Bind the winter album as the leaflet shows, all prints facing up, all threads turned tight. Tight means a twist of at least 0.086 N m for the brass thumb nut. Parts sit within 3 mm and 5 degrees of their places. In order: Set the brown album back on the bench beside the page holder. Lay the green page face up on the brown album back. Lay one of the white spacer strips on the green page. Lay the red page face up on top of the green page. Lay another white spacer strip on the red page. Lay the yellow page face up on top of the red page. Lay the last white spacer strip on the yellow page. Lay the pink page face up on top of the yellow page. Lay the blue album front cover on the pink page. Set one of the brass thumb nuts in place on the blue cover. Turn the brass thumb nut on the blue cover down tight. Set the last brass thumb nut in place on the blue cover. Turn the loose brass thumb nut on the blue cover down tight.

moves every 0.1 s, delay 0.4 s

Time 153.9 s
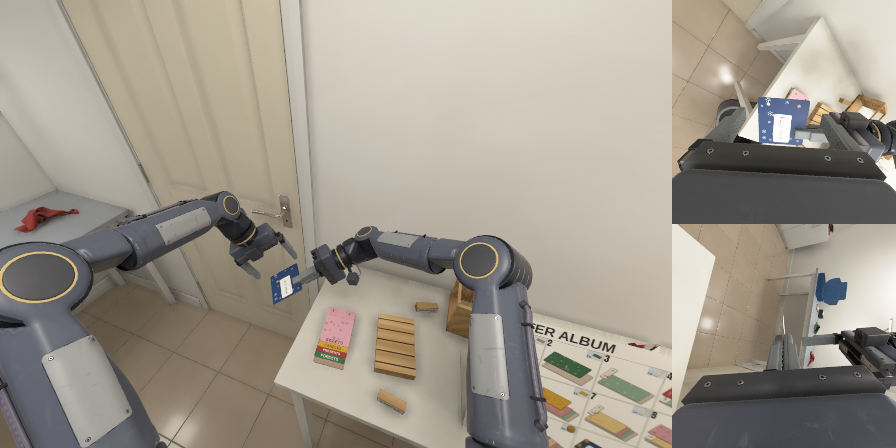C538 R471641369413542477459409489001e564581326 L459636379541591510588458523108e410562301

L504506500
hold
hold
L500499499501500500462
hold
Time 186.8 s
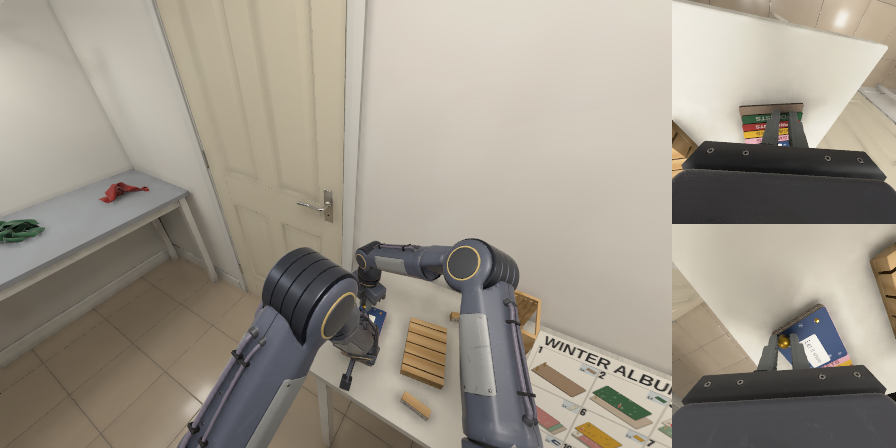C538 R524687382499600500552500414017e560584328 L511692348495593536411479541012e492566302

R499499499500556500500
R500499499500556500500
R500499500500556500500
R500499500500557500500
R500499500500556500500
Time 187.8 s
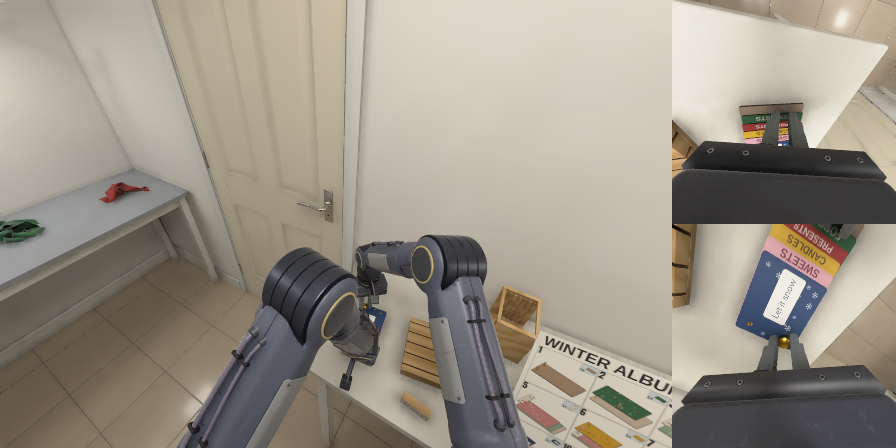C538 R524687382500600500400500496017e543577325 L511692348495593536411480541012e492566302

R500499499500556499500
R500499499500555500510
R500499499500556500509
R499499499500552499500
R499499499500534499500
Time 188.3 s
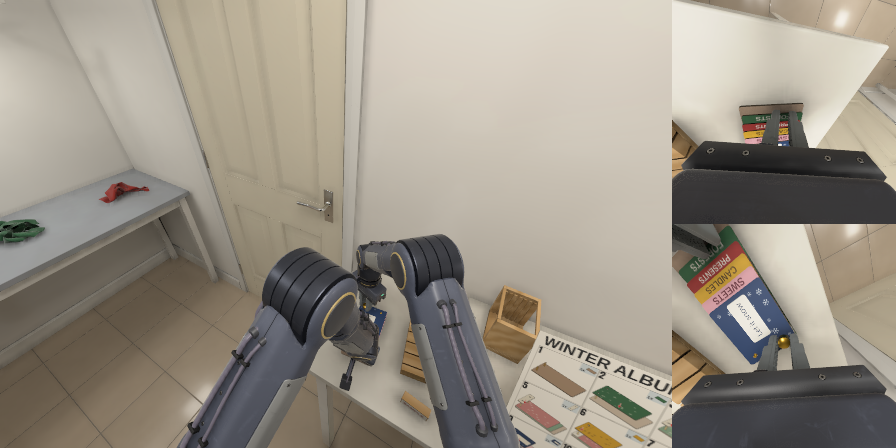C538 R524687382500600500446500584017e534577323 L511692348495593536411480541012e492566302

hold
L499502498
hold
hold
hold
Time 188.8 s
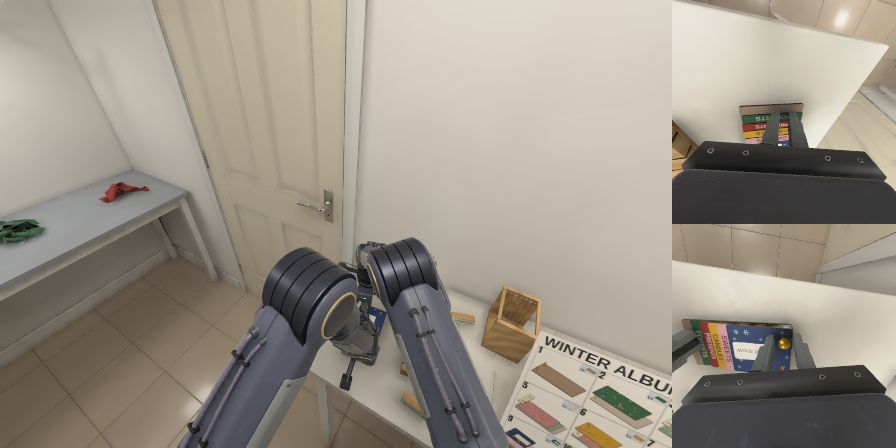C538 R524687382500600500532500595026e525578322 L512692348495593536411480541012e492566302

R500499499500477500500
R500499499500454500500
R501499499500445500500
R500499499500444500500
R500499499500444500500 L499501499
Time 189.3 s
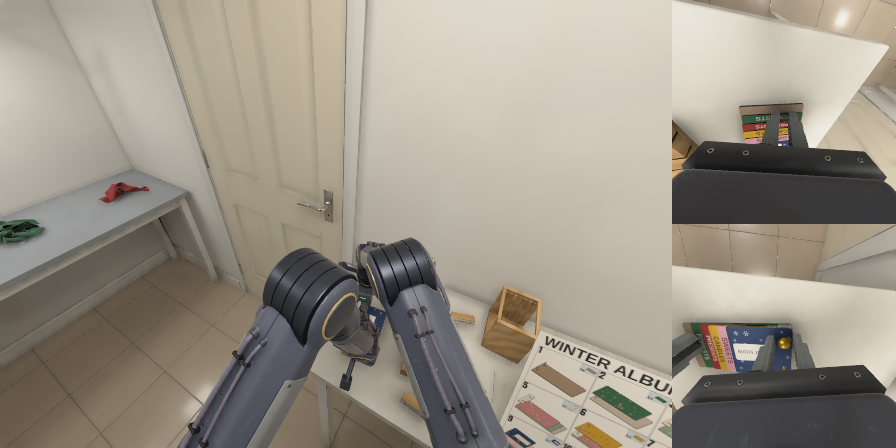C538 R524687382500600500533500594026e525578322 L511692348495593536411480541012e492566302

R500499500500444500500
R500499500500444500500
R500499499500443500500
R500499499500443500500
R500499499500443500500
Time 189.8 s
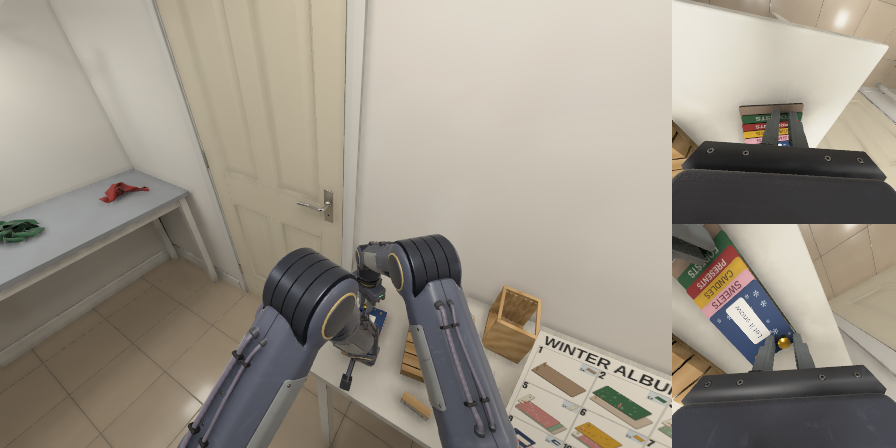C538 R524687382500600500436500577026e534577323 L511692348495593536411480541012e492566302

R499499499500444500500
R499500499500445500500
R500500499500444500500
R500499499500443500500
R500499499500443500500
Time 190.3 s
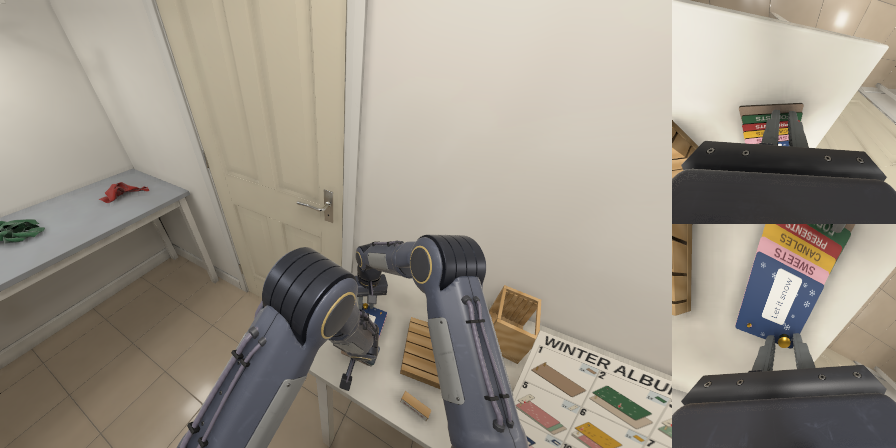C538 R524687382500600500401500483026e544577325 L511692348495593536411480541012e492566302

R500499499500443500500
R500499499500443500500
R499499499500444500500
R499500499500444500500
R500500499500444500474
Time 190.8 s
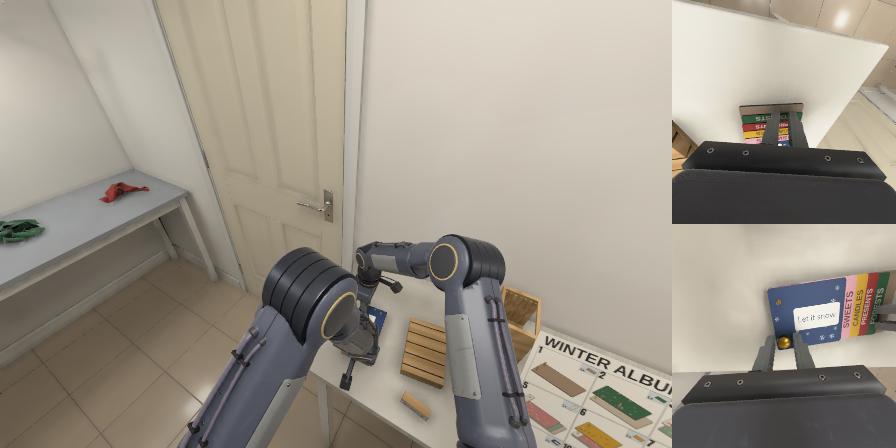C538 R524687382500600500464500407026e552580327 L511692348495593536411480541012e492566302

R500500499501443500500
R500499499501451500500
R499499498500489500500
R499499498500531500500
R499499499500552500500e491495499
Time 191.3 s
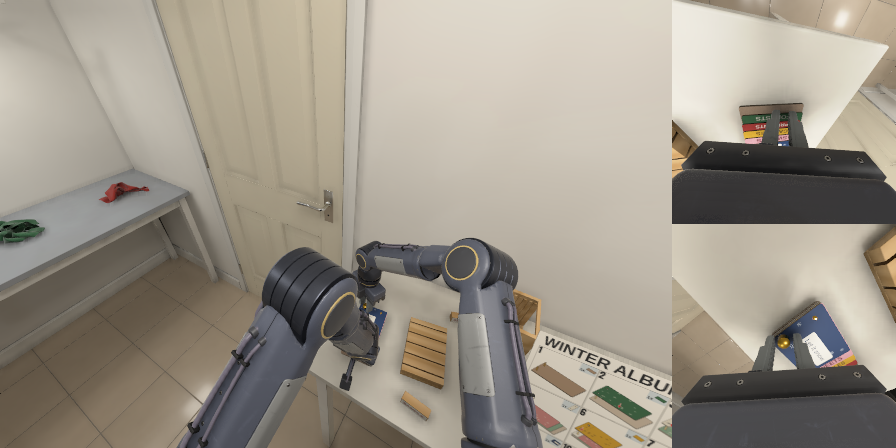C538 R524687382500600500561500421025e560584328 L511692348495593536411480541012e492566302

R499499499500557500500
R499499499500558500500
R499499499500557500500
R499499499500557500500
R500499499500556500500
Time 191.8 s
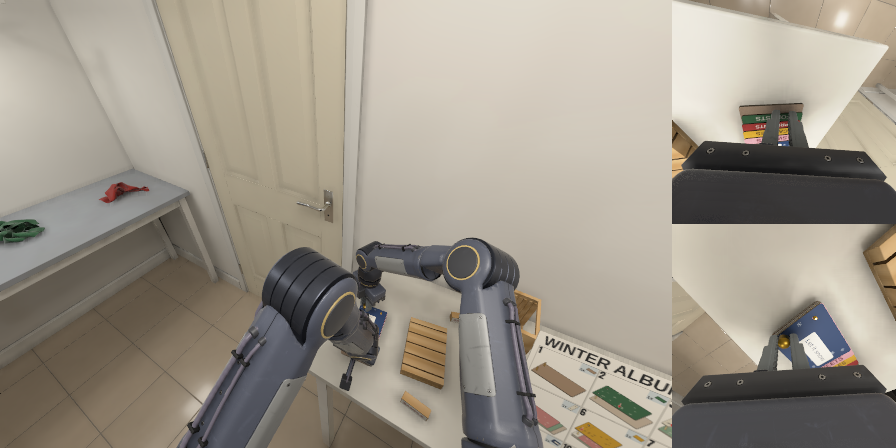C538 R524687382500600500543500410017e561584328 L511692348495593536411480541012e492566302

R500499499500556500500
R500499499500557500500
R500499499500556500500
R500499499500556500500
R500499500500557500500
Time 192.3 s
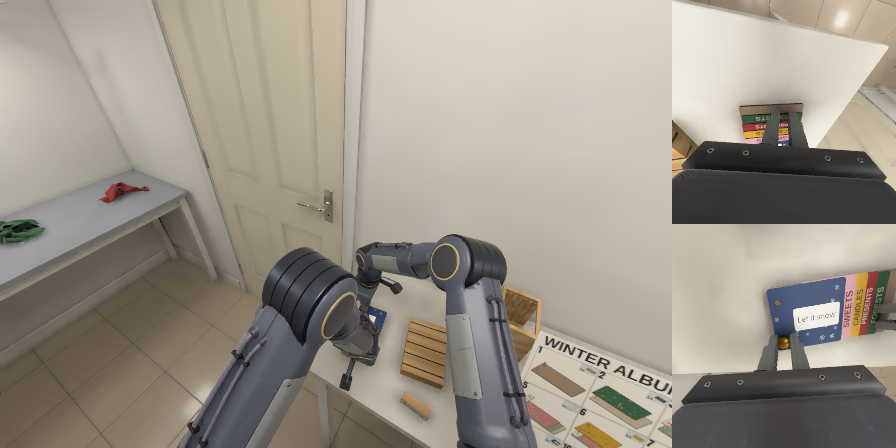C538 R524687382500600500444500417017e553580327 L511692348495593536411480541012e492566302

R499499500500557500500
R499499500500557500500
R500499500500556500500
R500499499500557500500
R500499499500555500500
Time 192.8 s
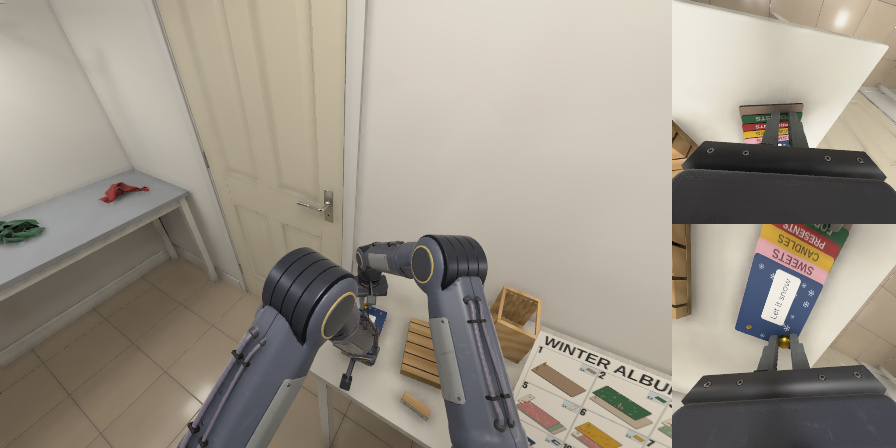C538 R524687382500600500400500507017e544577325 L511692348495593536411480541012e492566302

R500499499500556500500
R500499499500556500510
R500499499500557499500
R500499499500553499500
R499499499500534500500
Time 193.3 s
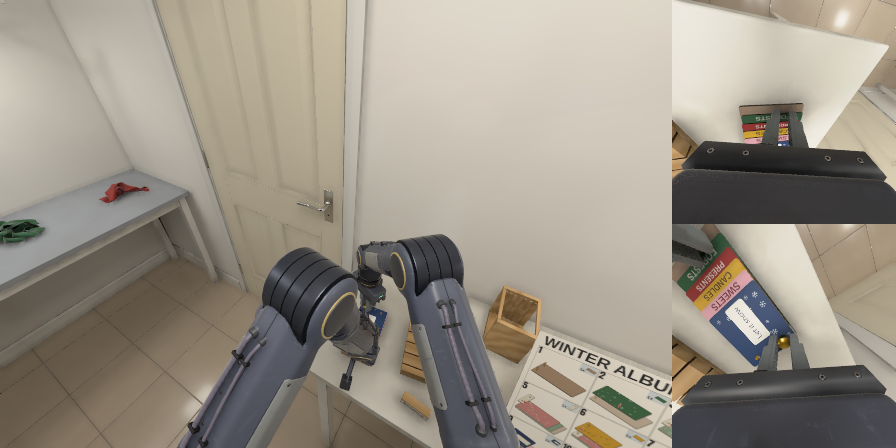C538 R524687382500600500446500584016e535577324 L511692348495593536411480541012e492566302

hold
hold
hold
hold
hold
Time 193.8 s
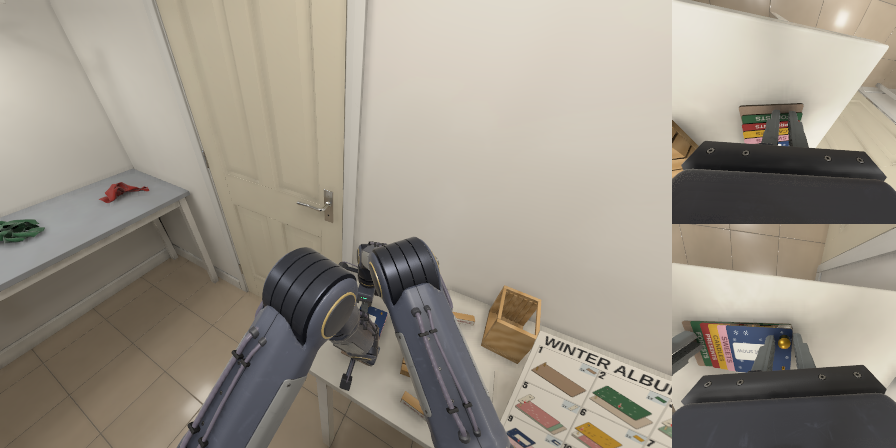C538 R524687382500600500534500594026e526578322 L512692348496593536411480541012e492566302

R500500499500477500500
R500500499500454500500
R500499499501445500500
R500498499501444500500
R500499499500444500500
R500499500500443500500
R500500499500444500500
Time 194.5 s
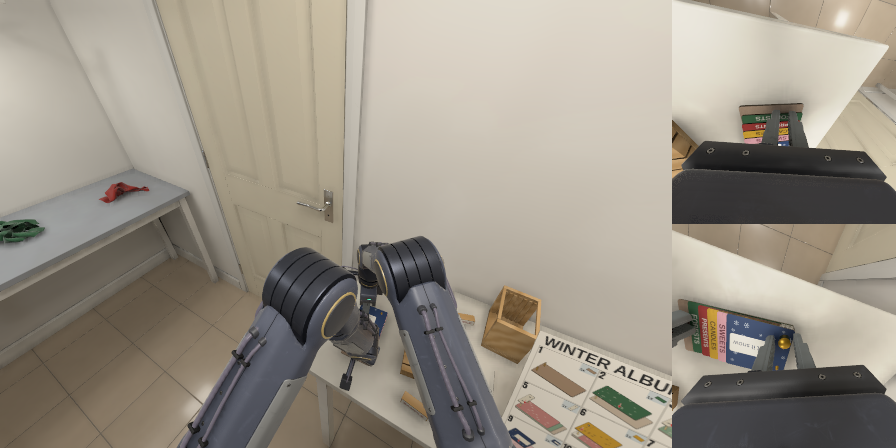C538 R525687382500600499512501599027e529577323 L512692348496593536411480541012e492566302

R499499499500444500500
R499499499500444500500
R500499499500443500500
R500499499500443500500
R500499499500444500500
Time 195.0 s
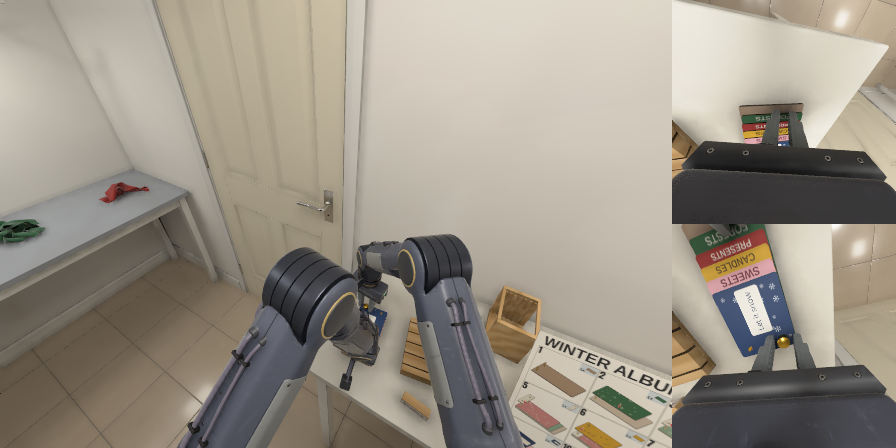C538 R525687382500600500415500553027e539577324 L511692348495593536411480541012e492566302

R500499499501444500500
R500500499501443500500
R499500499500443500500
R500499499500443500500
R500499499500443500500
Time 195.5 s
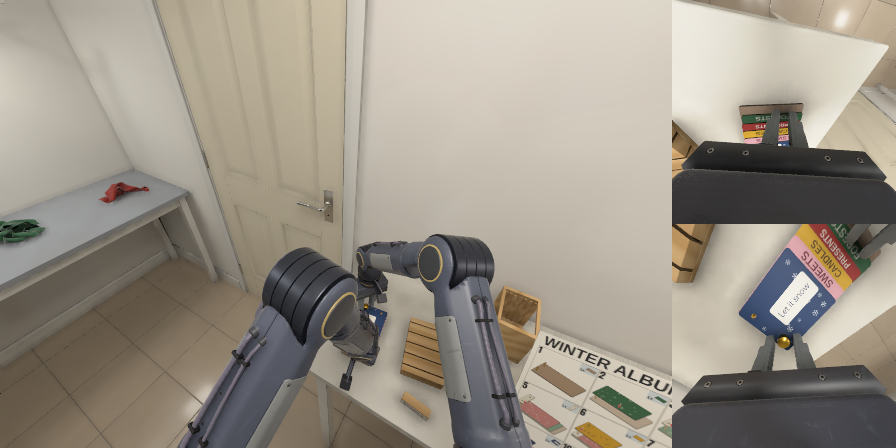C538 R525687382500600500411500455027e548578326 L511692348495593536411480541012e492566302

R500499499500443500500
R499500499500444500500
R499500499501443500473
R499499499501443500500
R500499499500451500500
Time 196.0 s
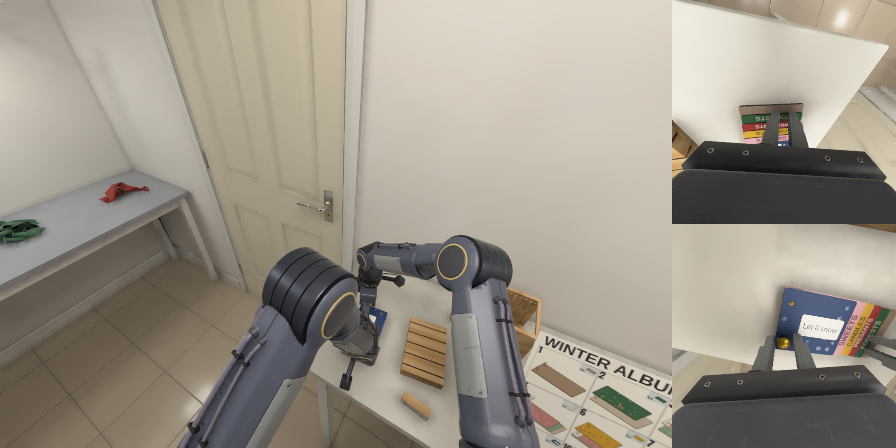C538 R525687382500600500494500400027e557582327 L511692348495593536411480541012e492566302

R500499499500489500500
R500499499500531500500
R499499499500553500500
R499499499500557500500
R499499499500557499500
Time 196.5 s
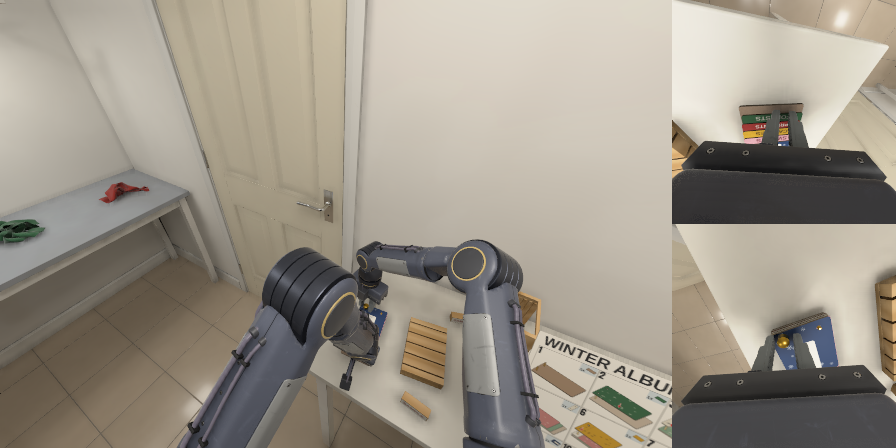C538 R525687382500600500580500440027e563586328 L511692348495593536411480541012e492566302

R499499499500556499500
R499499499500557500500
R499499499500556500500
R500499499500556500500
R500499499500557500500
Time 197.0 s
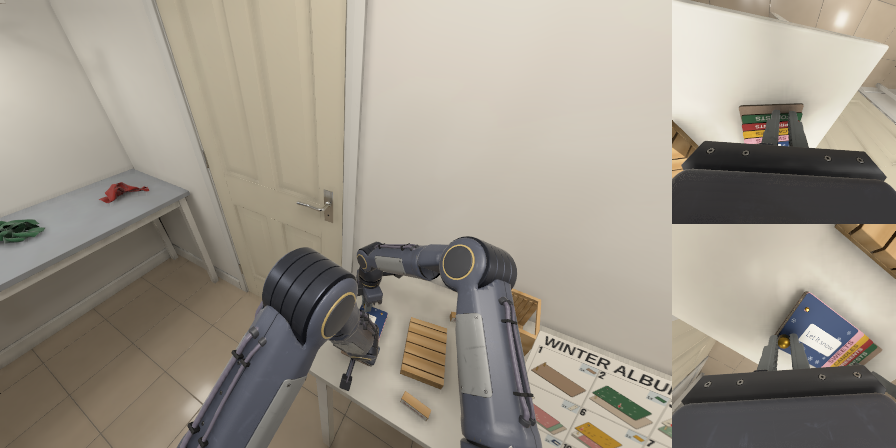C538 R525687382500600500513500401017e558582328 L511692348495593536411480541012e492566302

R500499499500556500500
R500499499500557500500
R499499499500556500500e487498498
R499499499500556500500
R499499499500557500500
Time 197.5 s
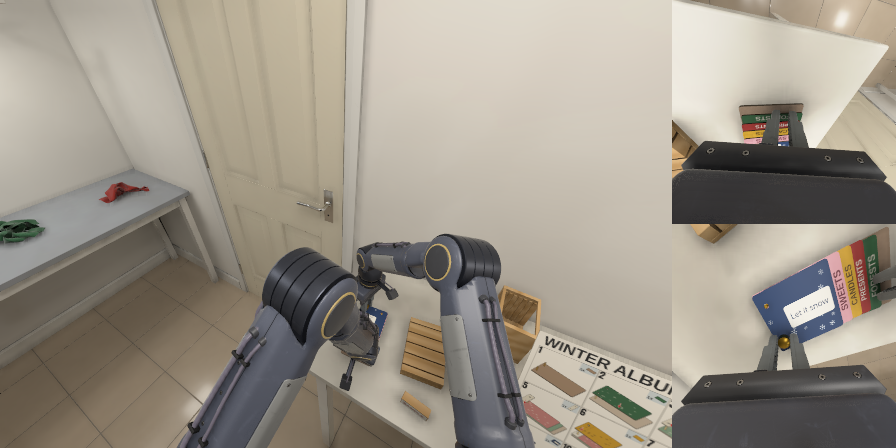C538 R525687382500600500421500438017e549578326 L511692348495593536411480541012e492566302

R499499499500556500500
R499499499500556500500
R500499499500556500500
R500499499500557500500
R500499499500557500510
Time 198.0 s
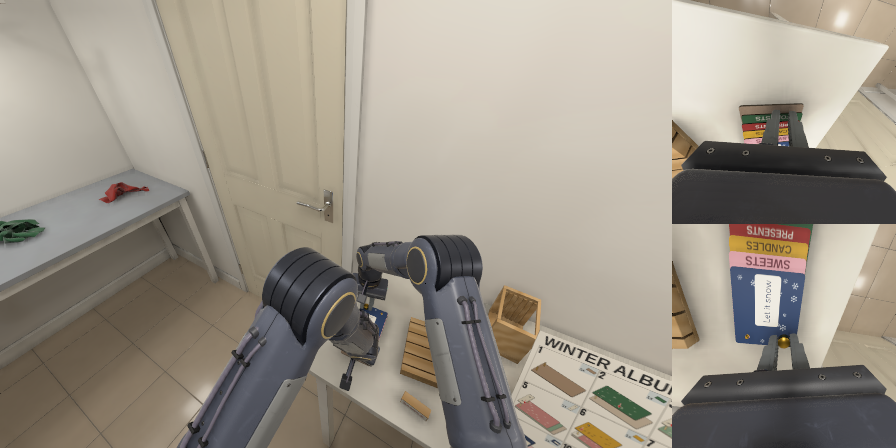C538 R525687382500600500404500527017e541577325 L511692348495593536411480541012e492566302

R500499499500557500500
R500499499500553500500
R500499499500534500500
R499499499500512500500
hold
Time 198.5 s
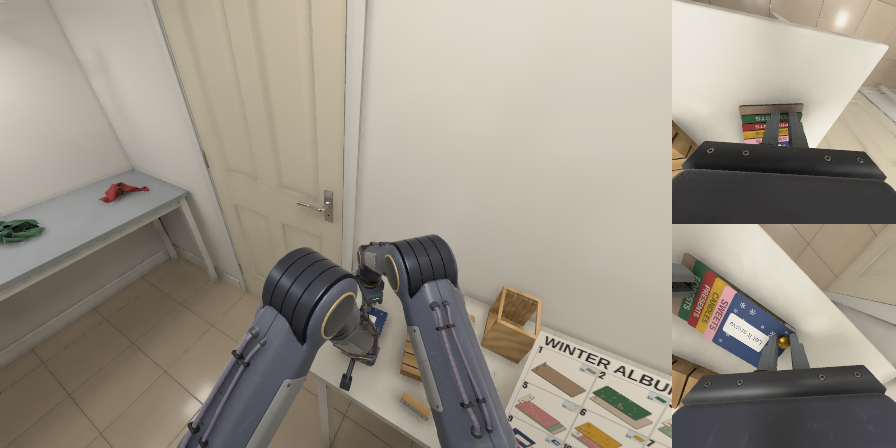C538 R525687382500600500484500599017e531577323 L511692348495593536411480541012e492566302

hold
hold
hold
R500499499500477499500
R500499499500454499500
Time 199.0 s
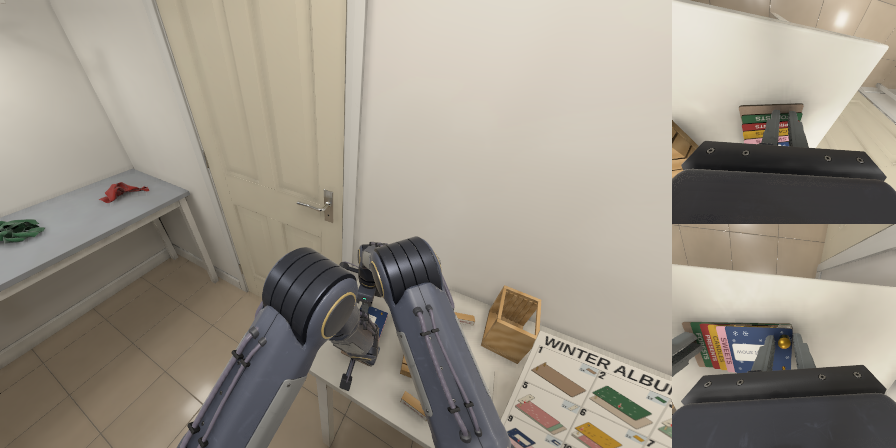C538 R525687382499600500534500594027e527578322 L511692348495593536411480541012e492566302

R501499500500444500500
R501499499500443501500
R500499499500444500500
R499499499500444500500
R499500499500444500500
R500499499500444500500
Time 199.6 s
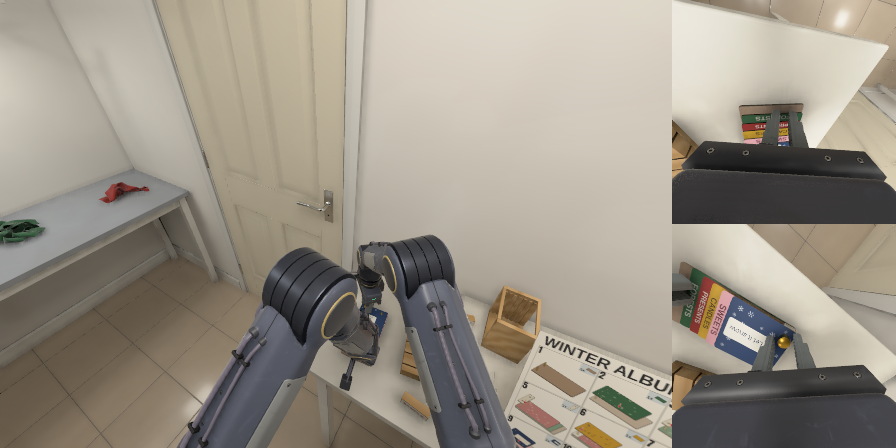C538 R525687382500600500471500596027e531577323 L511692348495593536411480541012e492566302

R500499499500443500500
R500499499500444500500
R500500499500444500500
R500500499500443500500
R500499499500444500500
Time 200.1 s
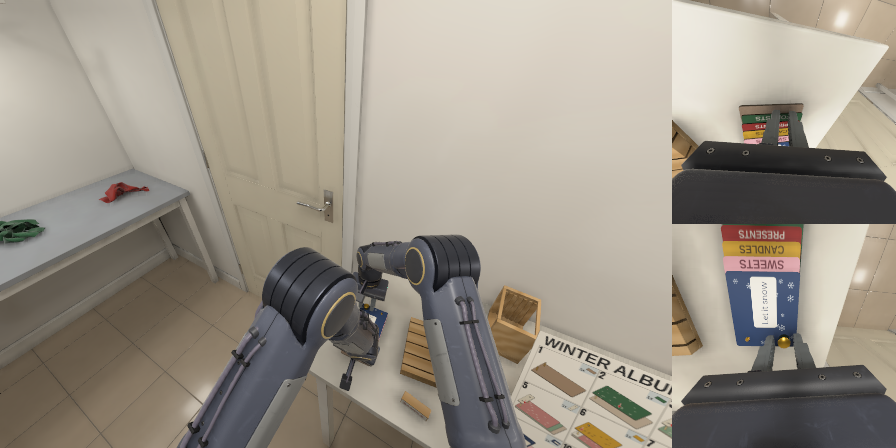C538 R525687382500600500403500524027e541577325 L511692348495593536411480541012e492566302

R499499499500444500500
R499499499500444500500
R500499499500444500500
R500499499500444500500
R500500499500443500500
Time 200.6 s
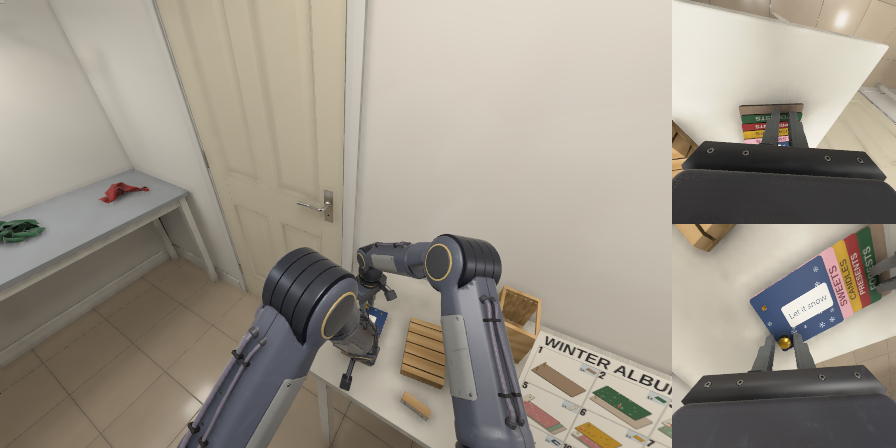C538 R525687382500600500429500429027e550579326 L511692348495593536411480541012e492566302

R499500499500442500500
R499499499500444500473
R500499499500444500500
R500499499501452500500
R500500499501489500500
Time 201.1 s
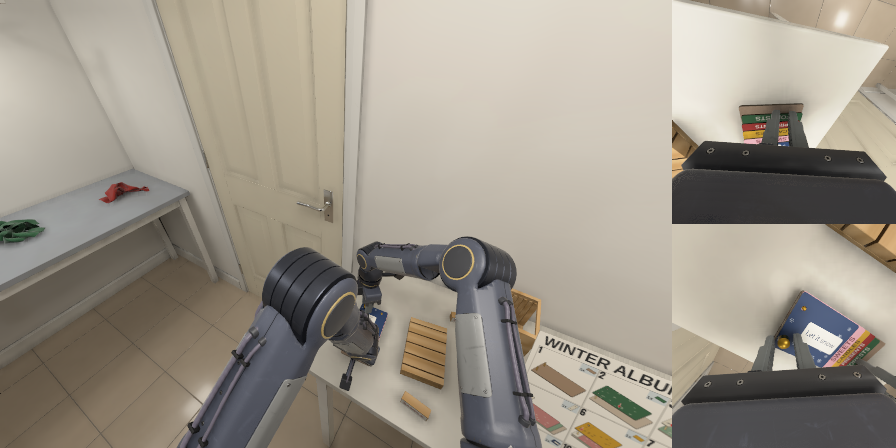C538 R525687382500600500525500403027e559583328 L511692348495593536411480541012e492566302

R499499499500531500500
R499499499500552500500
R499499499500557500500
R499499499500557500500
R499499499500557500500
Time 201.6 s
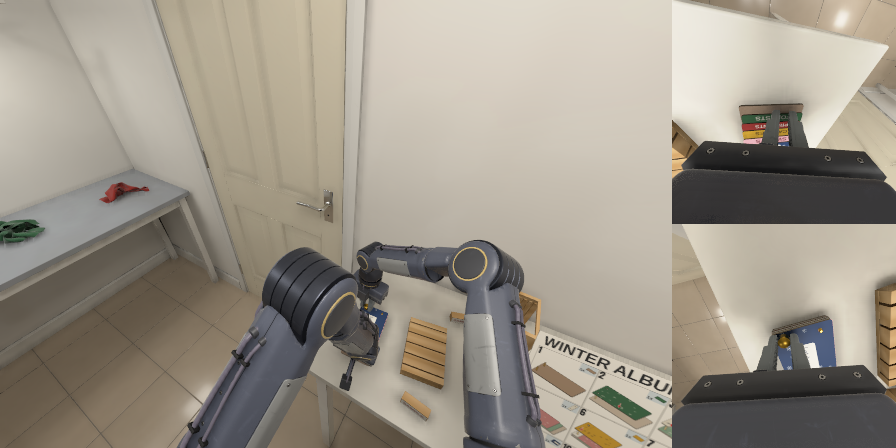C538 R525687382500600500575500433017e563586328 L511692348495593536411480541012e492566302

R499499499500556500500
R499499499500556500500
R499499499500557500500
R499499499500556500500
R500499499500557500500
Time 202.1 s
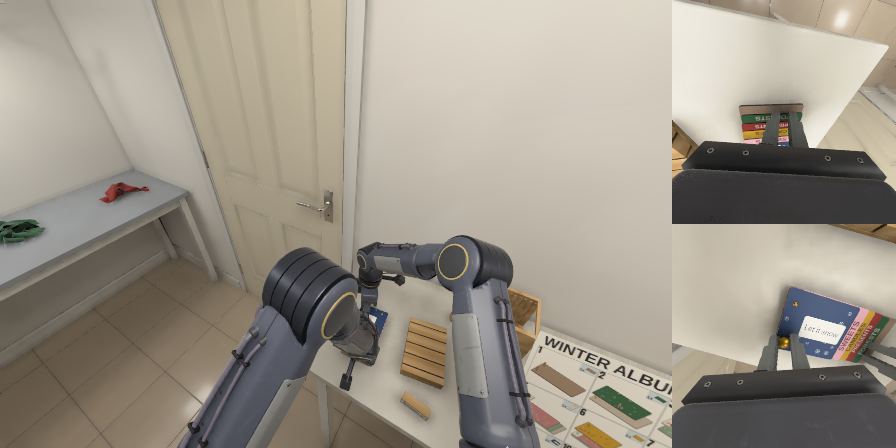C538 R525687382500600500482500402017e556581327 L511692348495593536411480541012e492566302

R500499499500556500500
R500499499500557500500
R499499499500557500500
R499499499500557500500
R499499499500557500500
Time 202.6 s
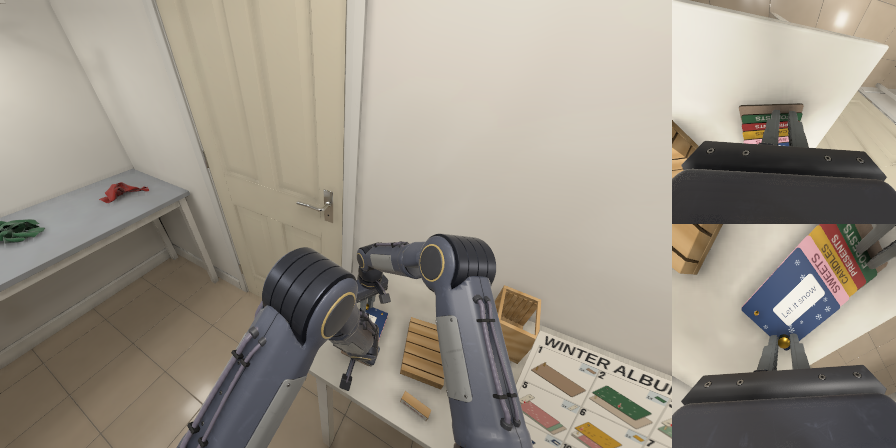C538 R525687382500600500410500456017e548578326 L511692348495593536411480541012e492566302

R500499499500556500500
R500499499500557500500e486501498
R500499499500557500500
R500499499500556500510
R500499499500556500509
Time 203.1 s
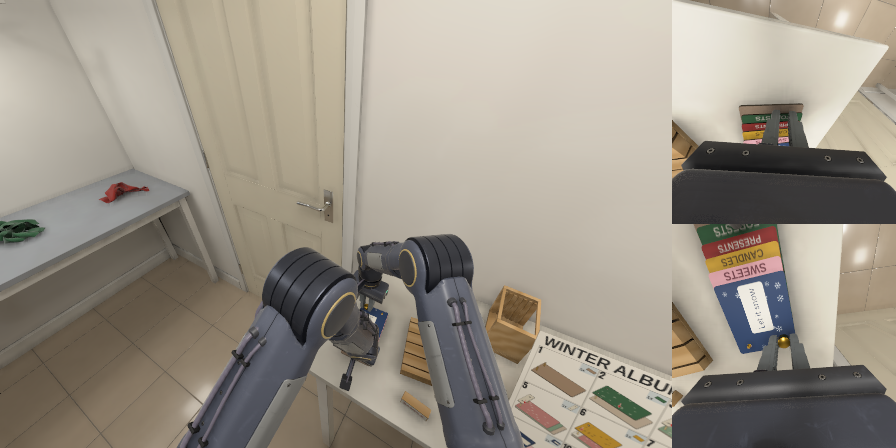C538 R525687382500600500422500563017e538577324 L511692348495593536411480541012e492566302

R500499499500553500500
R499500499500534500500
R499500499500513500500
R500499500
hold
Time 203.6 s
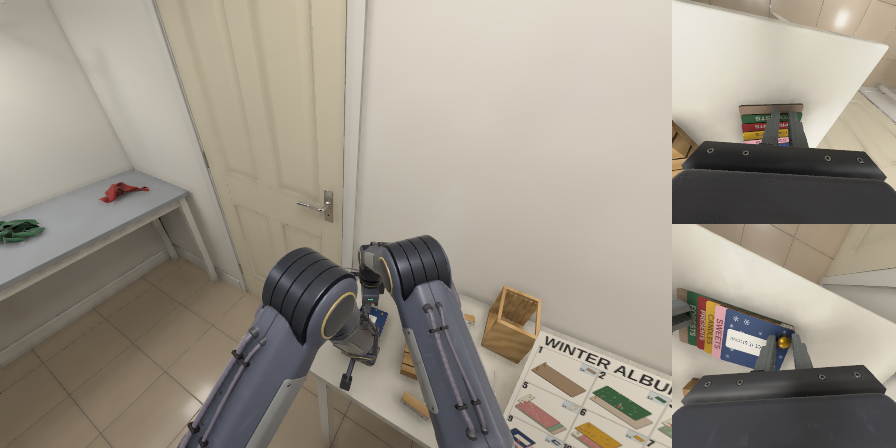C538 R525687382500600500514500599027e530577323 L511692348495593536411480541012e492566302

hold
hold
R499499499500477499500
R500499499500454499500
R500499499500443500500
R500500499500444501500
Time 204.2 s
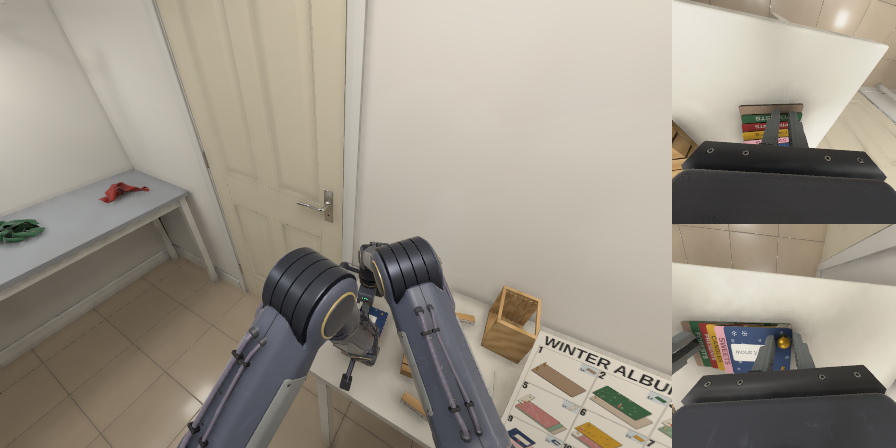C538 R525687382499600500534500594026e527578322 L511692348495593536411480541012e492566302

R500499499500443500500
R500499499500443500500
R500499499500442500500
R500499499500443500500
R500499499500444500500
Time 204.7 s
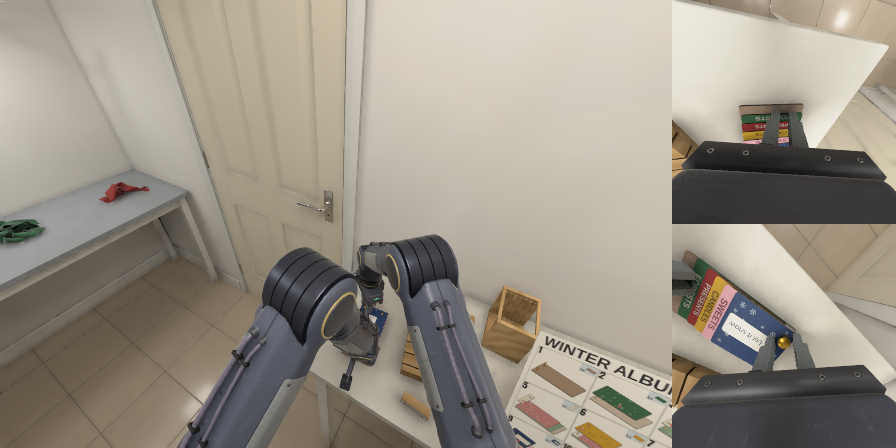C538 R525687382500600500462500593026e534577323 L511692348495593536411480541012e492566302

R500500499500444500500
R500500499500444500500
R499499499500443500500
R500499499500443500500
R500499499500444500500
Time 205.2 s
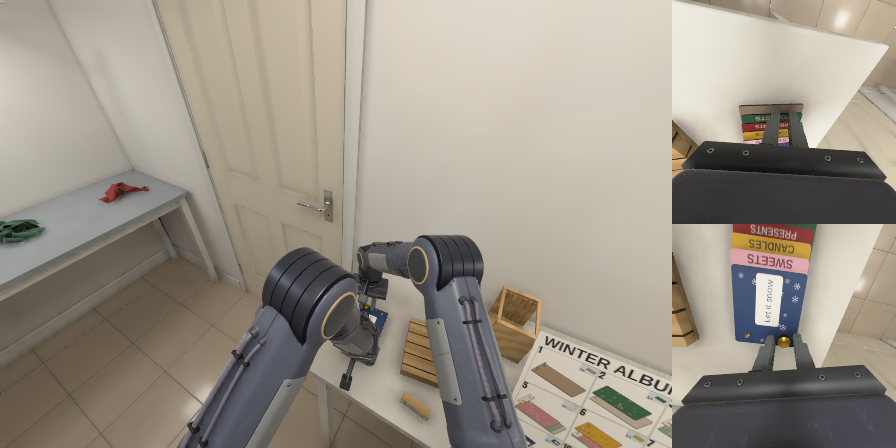C538 R525687382500600500401500514026e543577325 L511692348495593536411480541012e492566302

R500499499500443500500
R499499499500443500500
R500500499500444500500
R500500499500443500500
R500500499500443500500
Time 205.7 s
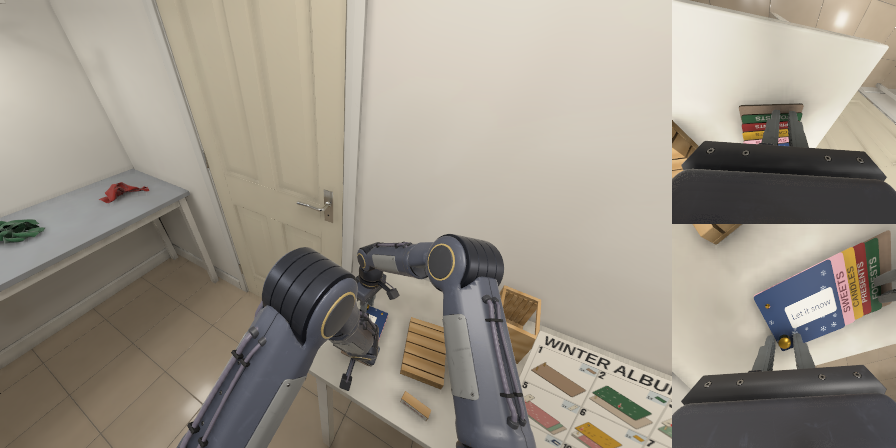C538 R525687382500600500436500423026e552580327 L511692348495593536411480541012e492566302

R499499499501443500474
R499499499501444500500
R500499499500450500500
R500500499500489500500
R500500499500531500500
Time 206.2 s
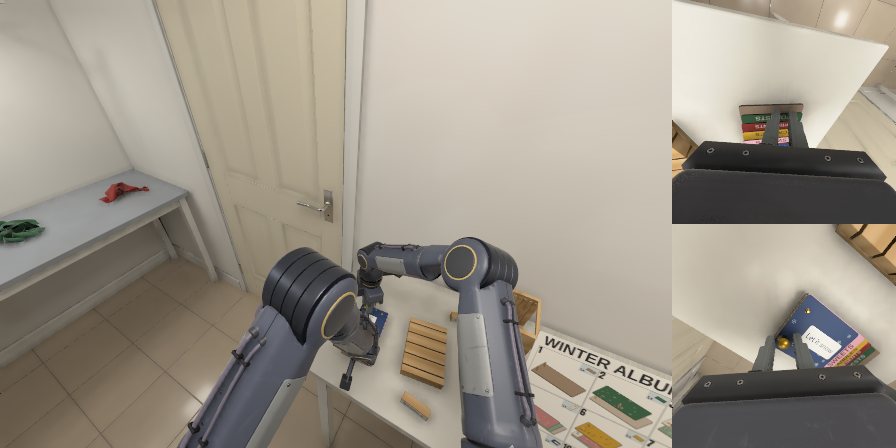C538 R525687382500600500535500406026e560584328 L511692348495593536411480541012e492566302

R500500499500553500500
R500500499500557500500
R500500499500557500500
R500500499500558500500
R500500499500558500500
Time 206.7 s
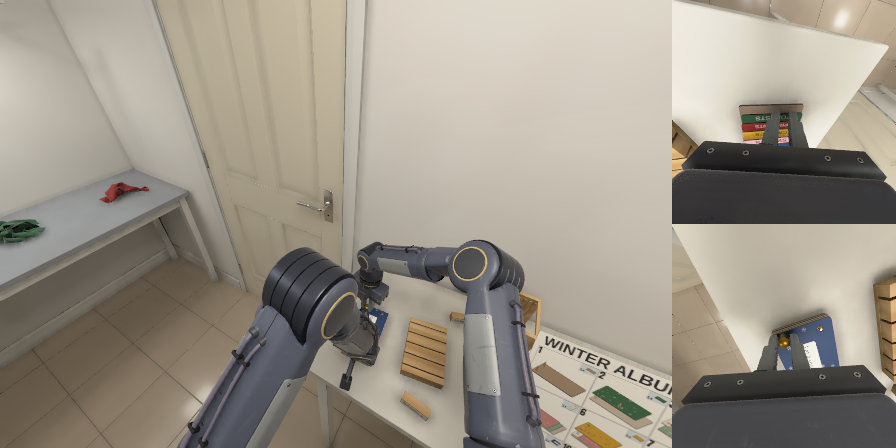C538 R525687382500600500568500427017e563585328 L511692348495593536411480541012e492566302

R500500499500557500500
R500500500499556500500
R500500500499556500500
R500500500500557500500e486498499
R500500500500557499500
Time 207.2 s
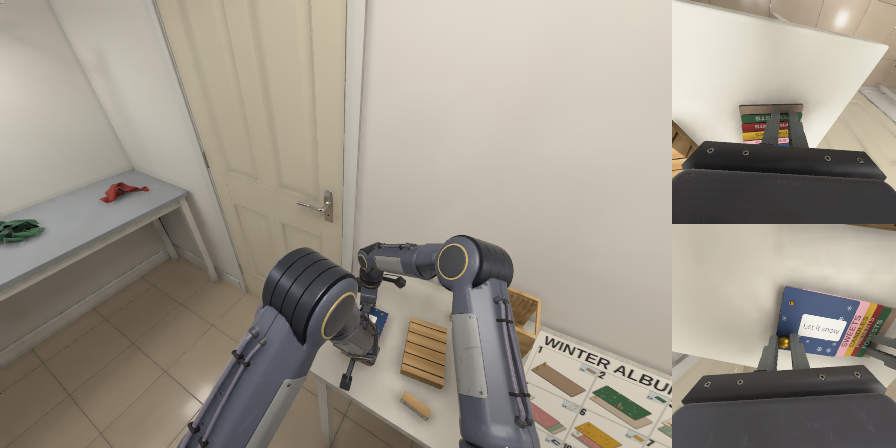C538 R526687382500600500471500404017e555580327 L511692348495593536411480541012e492566302

R500500500500556499500
R500500500500556500500
R500500500501556500500
R500500500500557499500
R500500500500557499500
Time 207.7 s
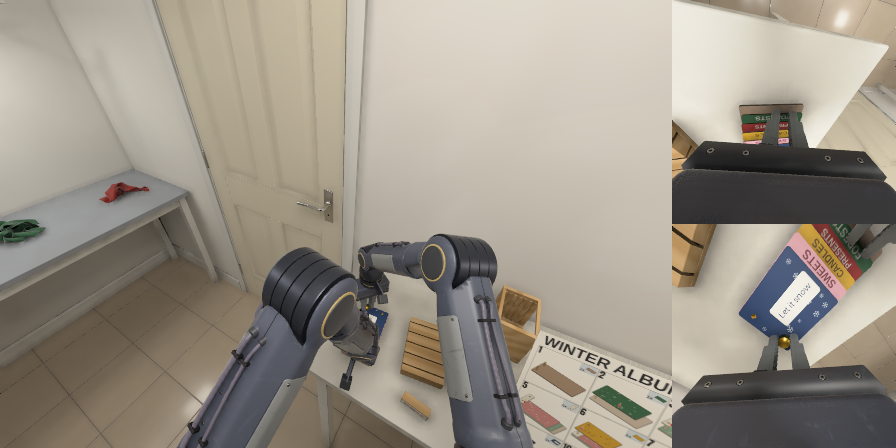C538 R525687382500600500403500476017e547578326 L511692348495593536411480541012e492566302

R500500500500558499500
R500500500500556499500
R500500500500556500510
R500500499501556500500
R500500499500552499500
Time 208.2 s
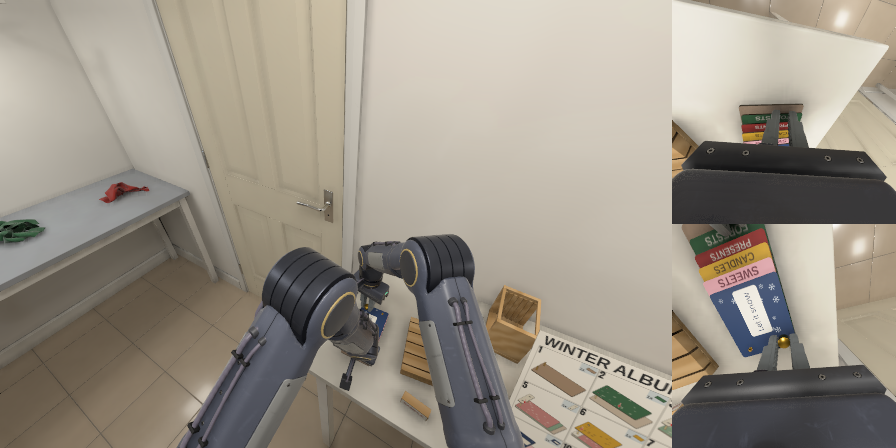C538 R525687382500600500430500571017e538577324 L511692348495593536411480541012e492566302

R500500499500533499500
R499499499
hold
R499499499500500500500
hold
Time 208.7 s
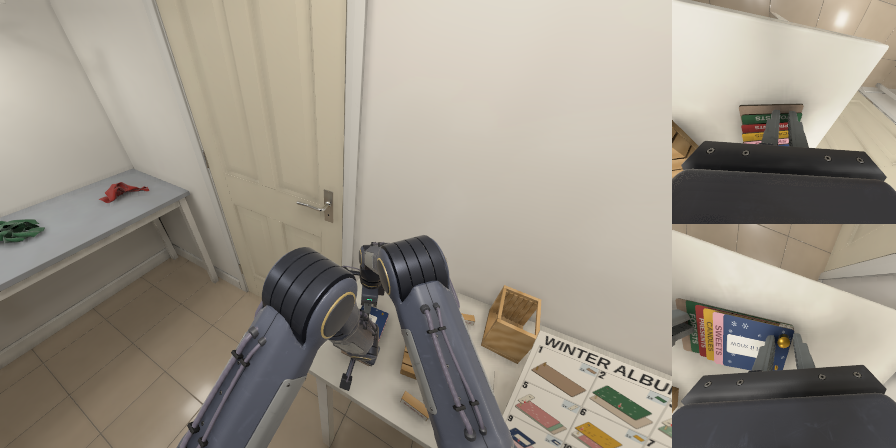C538 R526687382500600500522500597027e528577322 L511692348495593536411480541012e492566302

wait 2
R500499499500477500500
R500499499500454500500
R500499500500443500500
R500500499500444500500
R500499499500443500500
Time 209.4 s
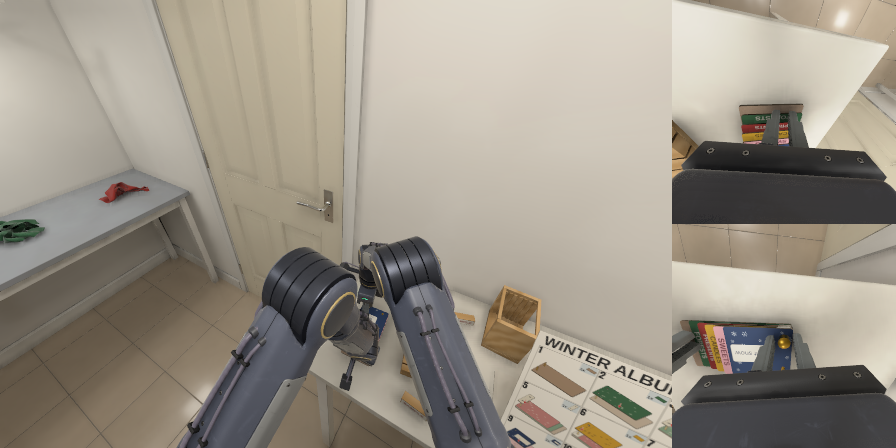C538 R525687382500600500534500594027e527578322 L511692348495593536411480541012e492566302

R500499499500444500500
R500499499500444500500
R500499499500444500500
R500499499500444500500
R500500499500444500500
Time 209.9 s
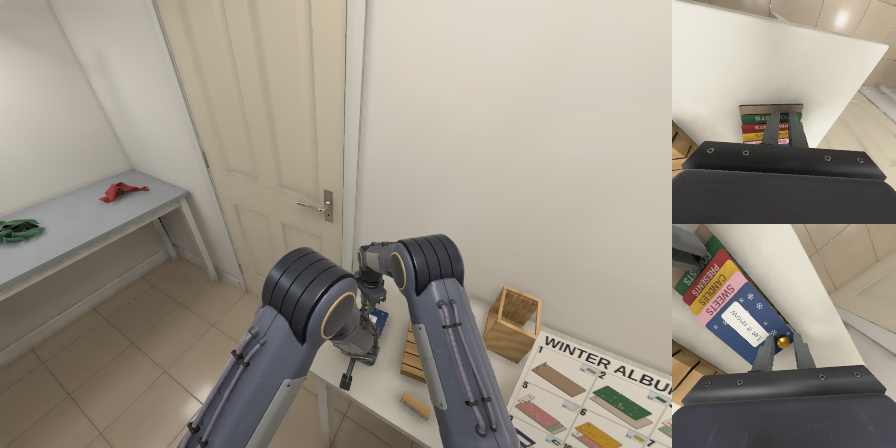C538 R525687382500600500452500588027e536577324 L511692348495593536411480541012e492566302

R499500499500444500500
R499499499500443500500
R500499499500443500500
R500499499500443500500
R500499499500444500500
